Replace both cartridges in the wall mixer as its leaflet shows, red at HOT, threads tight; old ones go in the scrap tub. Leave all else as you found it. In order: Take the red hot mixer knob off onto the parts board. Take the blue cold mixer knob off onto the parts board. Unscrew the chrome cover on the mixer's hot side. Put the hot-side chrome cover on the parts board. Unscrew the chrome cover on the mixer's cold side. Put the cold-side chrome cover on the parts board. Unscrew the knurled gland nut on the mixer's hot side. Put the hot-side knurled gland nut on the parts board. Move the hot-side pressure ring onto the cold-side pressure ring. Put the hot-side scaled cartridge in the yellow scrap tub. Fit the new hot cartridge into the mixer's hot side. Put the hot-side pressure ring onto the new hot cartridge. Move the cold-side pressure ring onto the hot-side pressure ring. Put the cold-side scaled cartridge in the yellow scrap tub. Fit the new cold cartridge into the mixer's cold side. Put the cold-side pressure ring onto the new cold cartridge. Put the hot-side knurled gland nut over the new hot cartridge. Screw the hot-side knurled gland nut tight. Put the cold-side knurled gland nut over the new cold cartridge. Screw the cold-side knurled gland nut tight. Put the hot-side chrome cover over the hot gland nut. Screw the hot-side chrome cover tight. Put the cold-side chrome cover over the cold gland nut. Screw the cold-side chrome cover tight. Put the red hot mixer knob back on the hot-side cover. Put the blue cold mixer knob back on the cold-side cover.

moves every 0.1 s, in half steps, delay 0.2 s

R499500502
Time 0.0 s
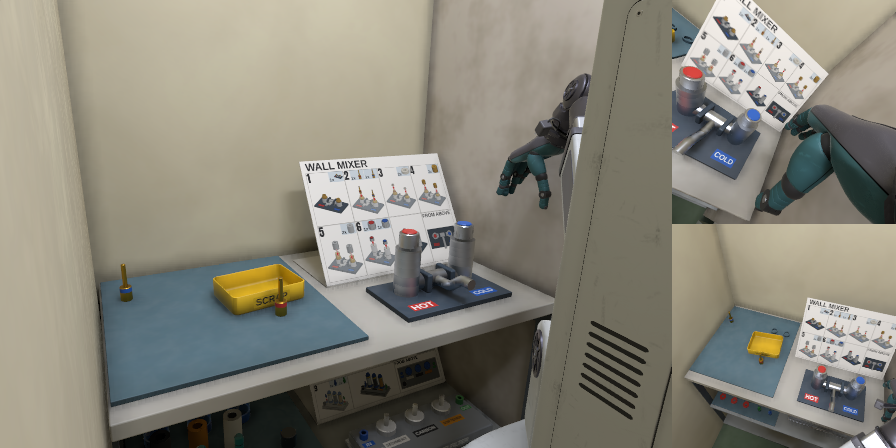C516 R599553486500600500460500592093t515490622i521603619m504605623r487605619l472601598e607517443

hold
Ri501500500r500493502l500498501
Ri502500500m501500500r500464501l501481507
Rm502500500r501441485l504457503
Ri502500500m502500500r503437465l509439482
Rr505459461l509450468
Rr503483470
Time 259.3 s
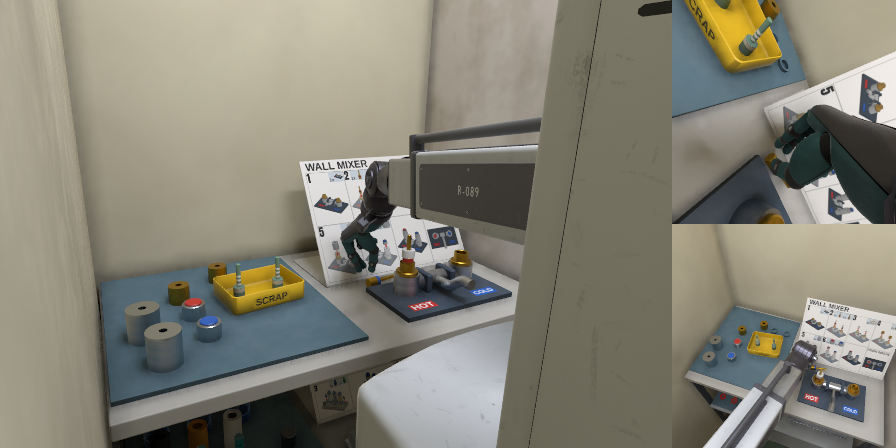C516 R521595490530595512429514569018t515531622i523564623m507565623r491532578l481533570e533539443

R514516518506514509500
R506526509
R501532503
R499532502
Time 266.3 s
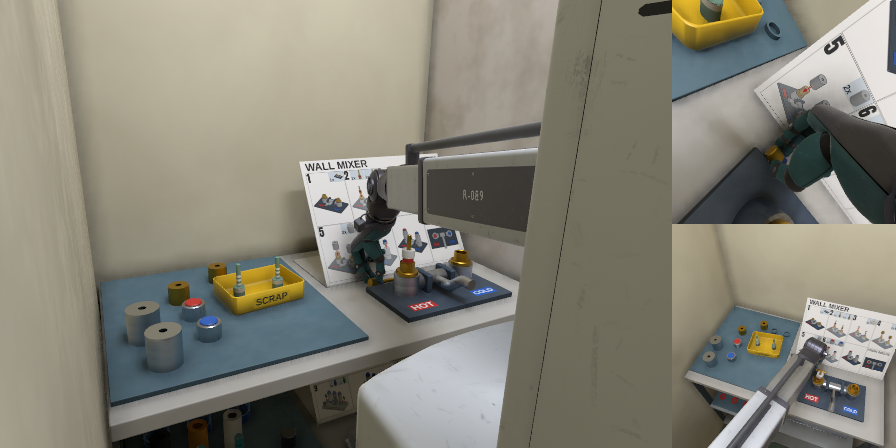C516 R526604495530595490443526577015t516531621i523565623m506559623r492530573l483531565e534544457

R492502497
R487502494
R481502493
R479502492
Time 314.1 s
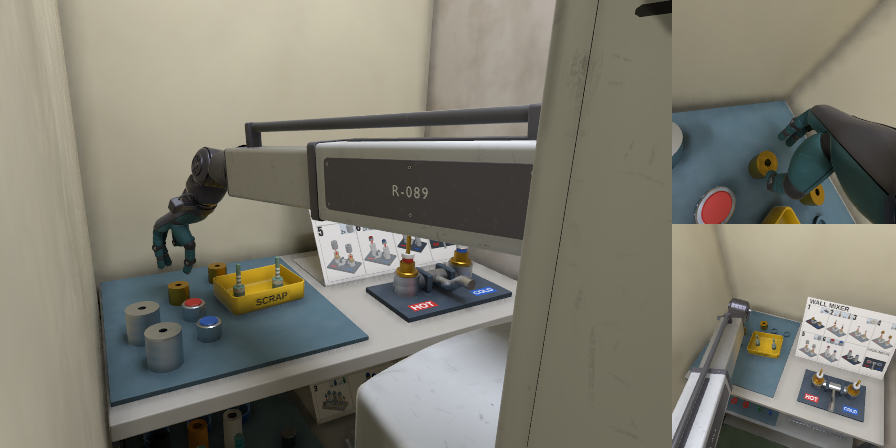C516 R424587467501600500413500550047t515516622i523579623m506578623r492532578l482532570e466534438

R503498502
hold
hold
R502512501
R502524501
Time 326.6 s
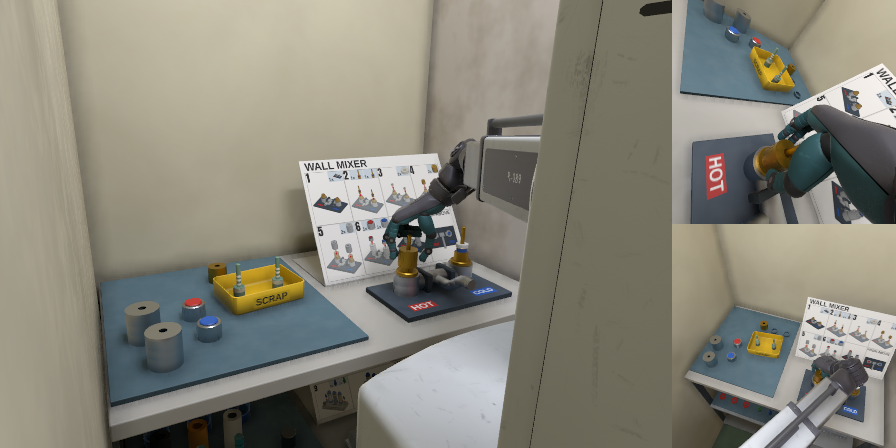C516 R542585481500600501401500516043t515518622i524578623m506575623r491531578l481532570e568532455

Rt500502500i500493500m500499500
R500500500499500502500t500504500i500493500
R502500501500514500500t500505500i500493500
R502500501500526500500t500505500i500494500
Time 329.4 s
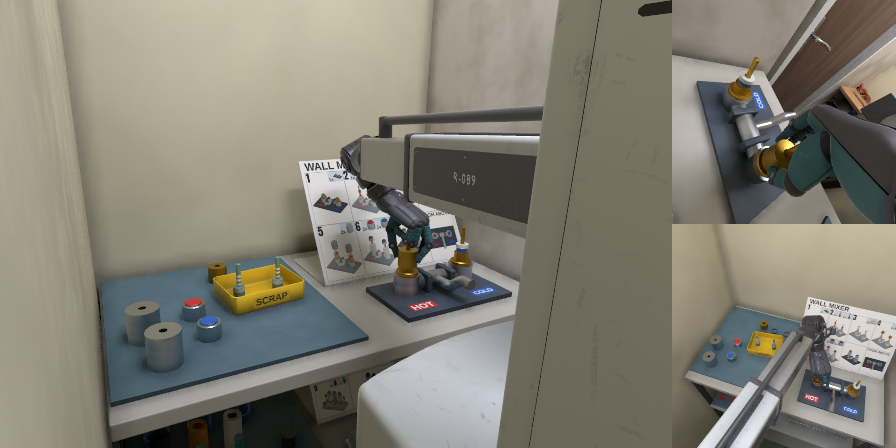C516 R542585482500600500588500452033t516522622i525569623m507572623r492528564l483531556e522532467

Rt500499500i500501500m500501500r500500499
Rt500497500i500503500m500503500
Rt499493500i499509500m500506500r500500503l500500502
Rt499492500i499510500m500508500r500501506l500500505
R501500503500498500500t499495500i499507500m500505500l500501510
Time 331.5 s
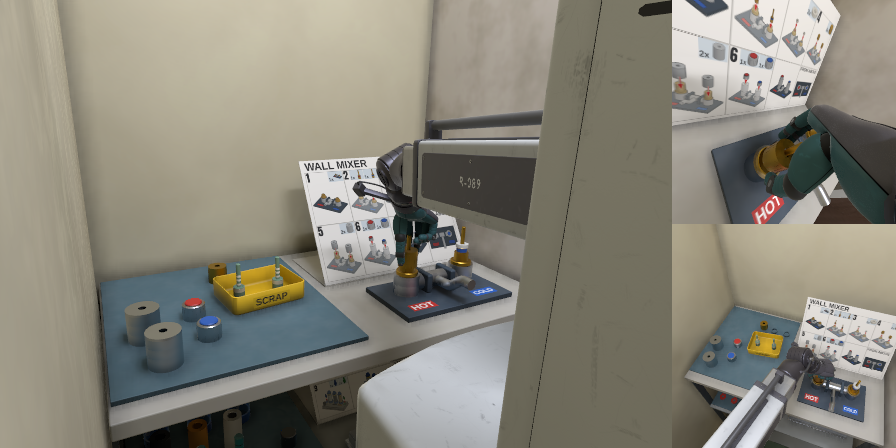C516 R541585482501600498530501595052t515514622i524581623m507581623r491532579l482532570e543532430

R503500502501400503500
R501498503501400503500
R501498503501400503500m500499500
R503498502501400503500t500504500i500497500m500496500
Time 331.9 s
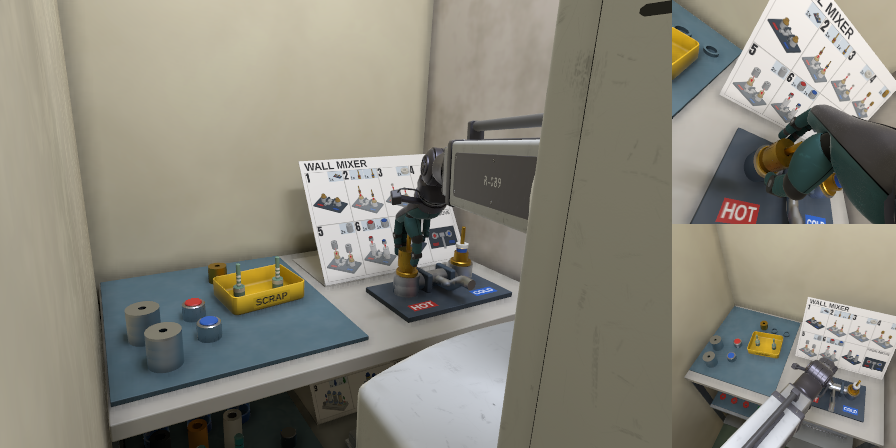C516 R542585481501600499459501591052t515514622i524581623m507581623r491532579l482532570e558532434

R503500502498400503500t500505500i500496500m500495500
R501500503498404503500m500495500
R501500503499414502500i500496500m500495500
R502500501499436502500i500495500m500495500
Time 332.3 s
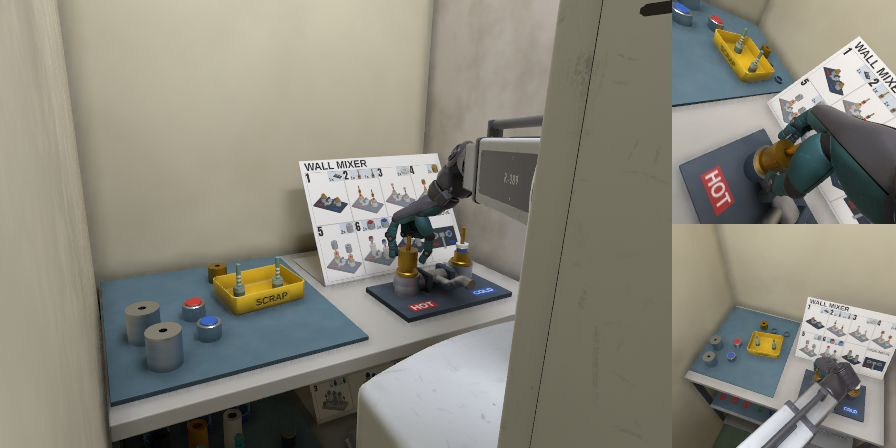C516 R542585481501600500409501541045t515517622i524579623m507577623r491532579l482532570e567532450

R502500501497458501500t500501500i500494500m500495500
R501500503497478501500t500502500i500494500m499500500
R501500503497496501500t500504500i500494500
R502500501499510502500t500505500i500494500
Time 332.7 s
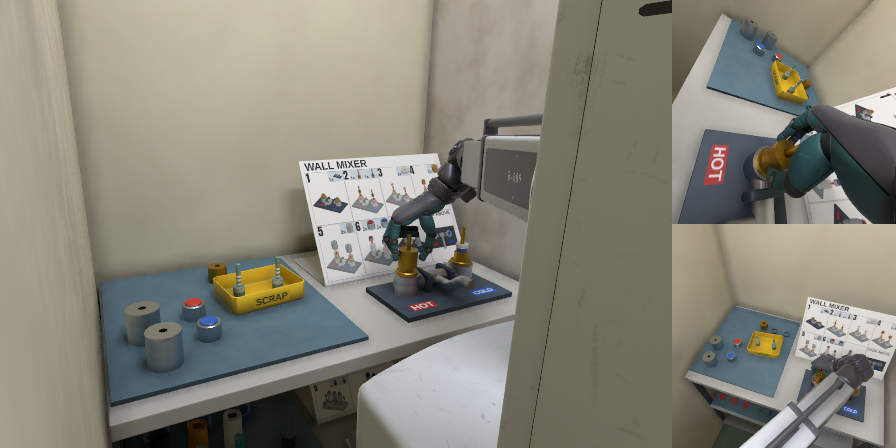C516 R542585481500600501400500503039t515519622i524574623m507573623r491532579l482532570e568532459

R500500500500522500500t500505500i500499500
R500500500500542500500t500501500i499497500m500499500
R499500502500562500500t501506499i499493499m500496499r500499498
R499500502500580500500t502513496i499489498m500492498r500499496l501499497
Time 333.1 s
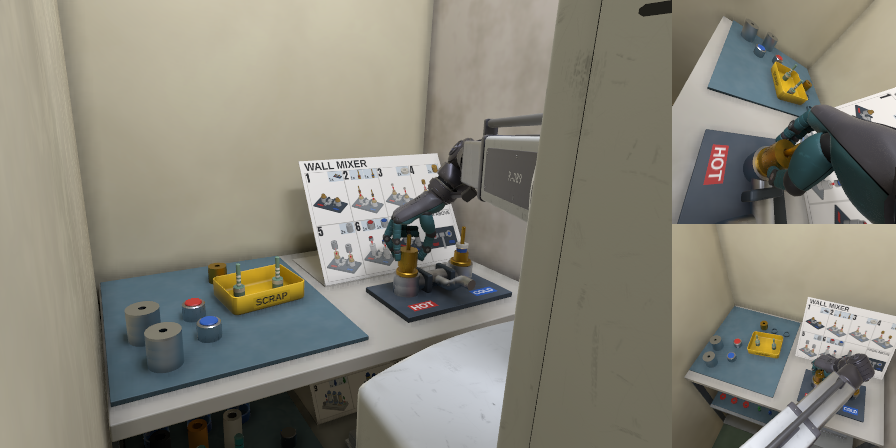C516 R542585481500600500401500511035t515522622i524571624m506574623r491532579l482532570e568532456

R499502502500592500500t502517495i498487497m500491497
R499500502500598500500r500499496l502499496
R499500502501600498500m500492498r500499496l502500496
R499500502501600498500r500499496l502500496
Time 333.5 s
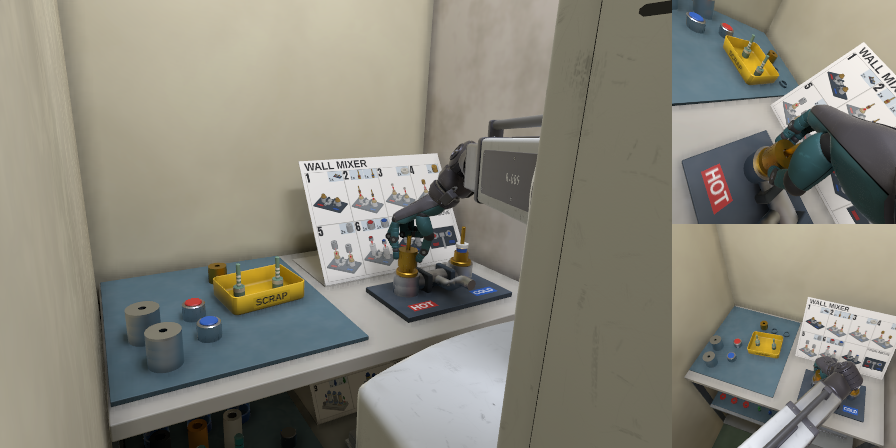C516 R542585481500600499424500565032t515523622i525569623m506572623r491531576l482531567e563532440

R499500502501600498500r500499496l501499496
R501500503501600498500r500499496l500499496
R501500503501600498500
R501500503501600498500r500499496l500500497
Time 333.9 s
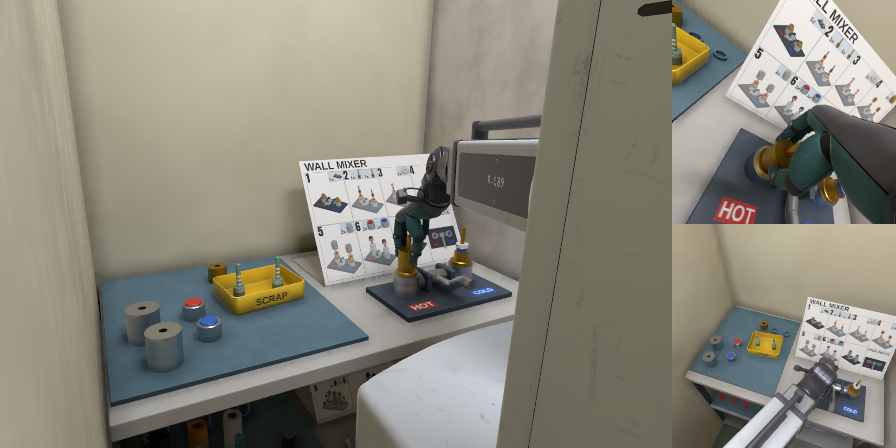C516 R541585482499600499487501599032t515524622i524570623m506572623r492529572l484531562e549532430

R501500503499600497500r500499496
R501500503499600497500
R501500503499602497500t502516496r500500496l500501498
R502500501498602499500
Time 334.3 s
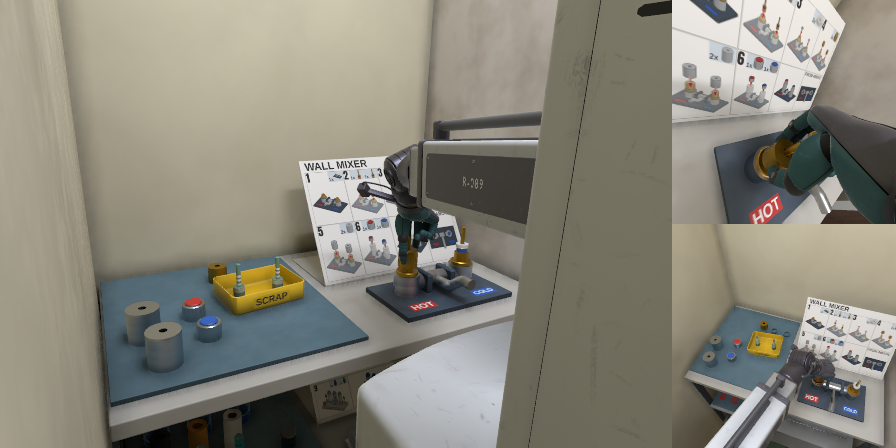C516 R542585482499600500556501583032t515523622i524570623m506572623r492528568l483530559e534532434

R502500501497602498500
R502502501497600498500m500493498r500500497
R502502501497600498500
R502500501497594501500
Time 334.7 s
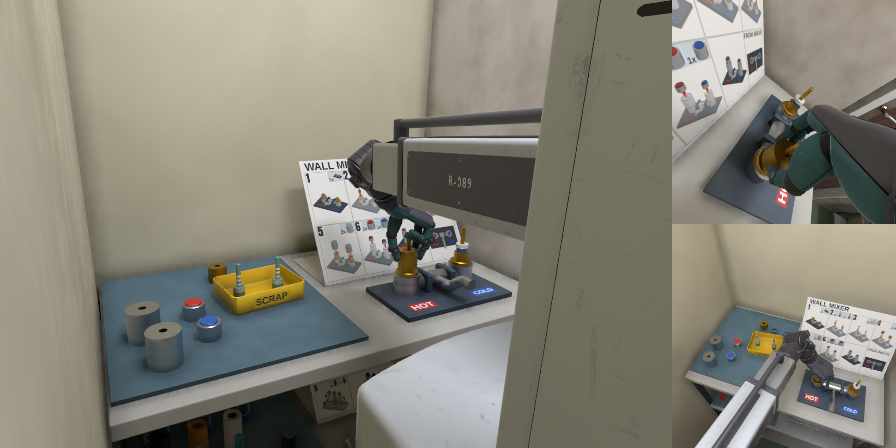C516 R542585482500600501597500524032t516523622i524569623m506572623r492528565l483531556e522532450

R502500501497584501500t501515496i498489498m500494498
R502500501497564501500t501507498i499495499m500497499r500500499
R502500501497542501500t501500500i500501500m500501500r500500501
R500500500500520500500t500499500
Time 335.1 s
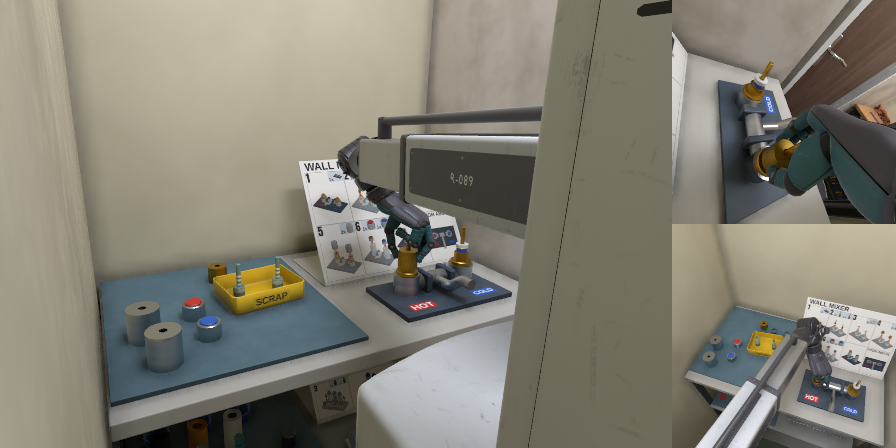C516 R542585482500600500592500461033t516523622i524569623m506572623r492528564l483531556e522532467

R500500500500504500500i500501500m500501500
R500500500500488500500t500499500i500501500m500501500r500500499
R499500502500478500500t500499500i500502500m500502500r500500499
R499502502500460500500t500495500i500506500m500505500r500500501l500500502
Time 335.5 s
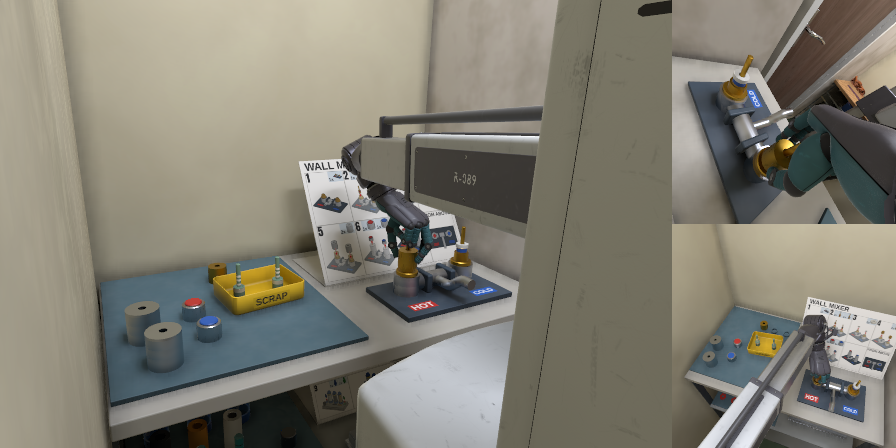C516 R542585482500600500587500450036t516521622i525571623m506573623r492528565l483531556e522532468

R499502502500438500500t500493500i499510500m500508500r500500503l500499505
R500500500500420500500i499508500r499502507l500500509
R500498500500408500500m500503500r499502506l500500506
R499500502501400498500r500501505l500500506
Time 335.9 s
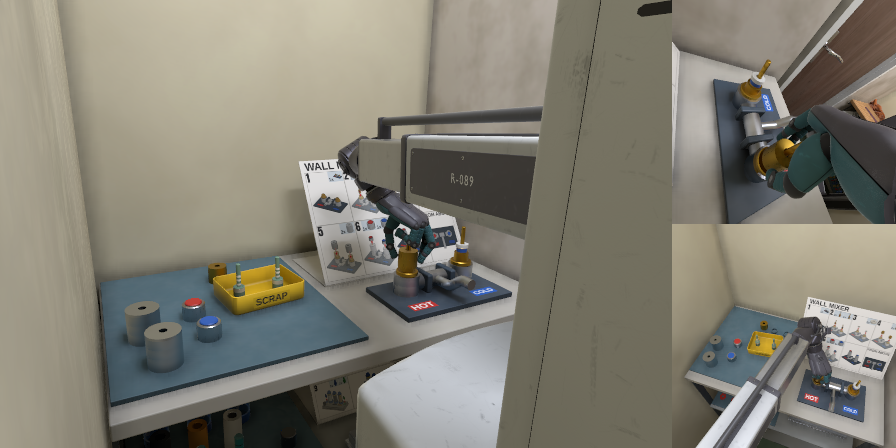C516 R542585482500600500598500483048t516516622i524579623m506579623r492528568l483531559e521532458

R497500501503398499500r500501504l499501507
R498500499502398501500t499500500
R501498498502398501500r500501503l500502504
R500500500502400501500r500501502
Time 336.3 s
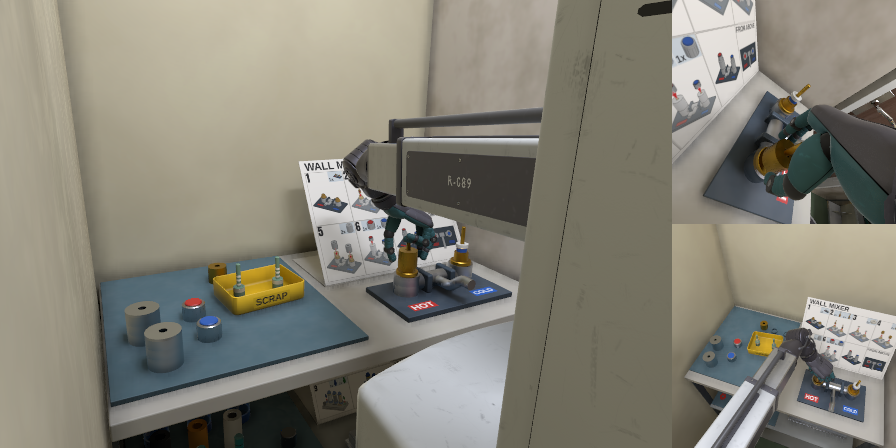C516 R542585482500600499586501551052t516514622i524581623m506581623r492530575l482531567e528532440

R500500500503400502500l501501501
R500498500503400502500
R503498499503400502500l500500501
R503498499502400501500
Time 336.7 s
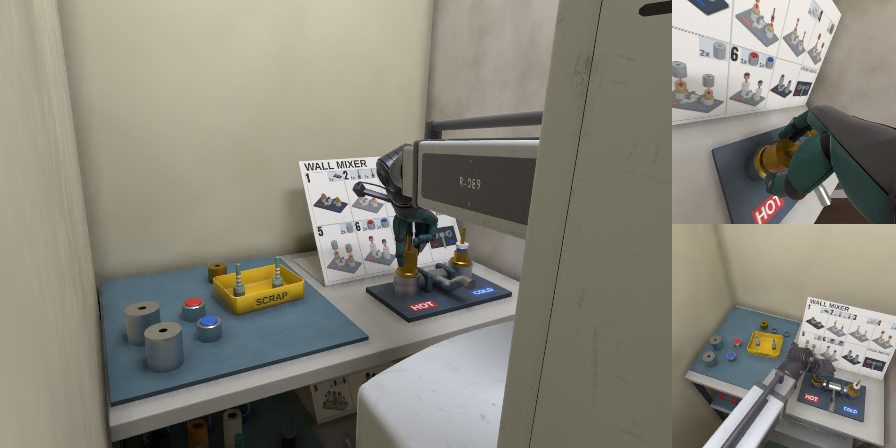C516 R541585482500600499530501595052t515514622i524581623m506581623r492531578l482532570e543532430

R503498502502400501500
R502498504501400503500
R503500502501398503500i500502500
R502500501501398503500t500504500i500498500m500496500
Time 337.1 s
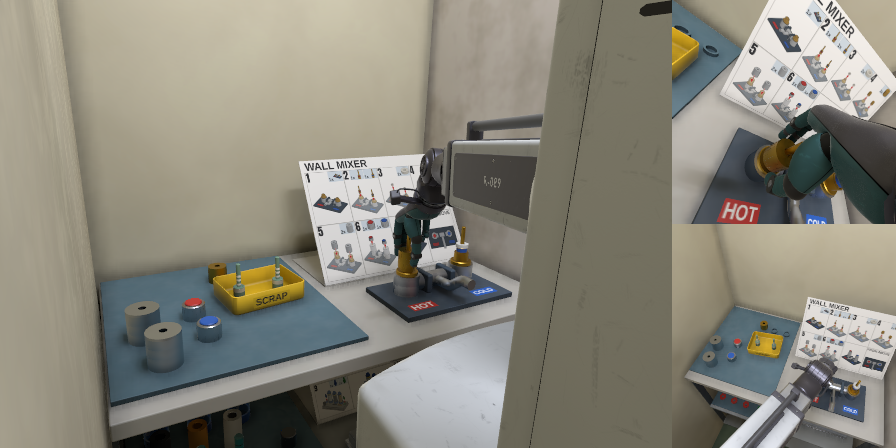C516 R542585481501600499459501591052t515514622i524581623m506581623r492531578l482532570e558532435

R501498503501398503500t500505500m500495500
R502498504499406502500
R502500504499416502500i500498500m500495500
R501500503498434503500i500497500m500496500
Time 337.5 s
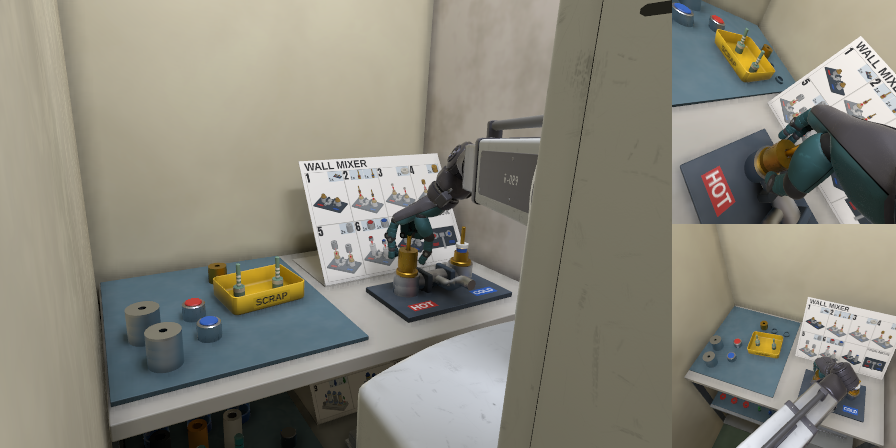C516 R542585481501600501413501549048t515516622i524580623m506578623r492531578l482532570e566532446

R502500501497456501500m500496500
R502500501497476501500t500502500i500497500m500496500
Rt500503500i500494500m501500500
Rt500504500i500493500
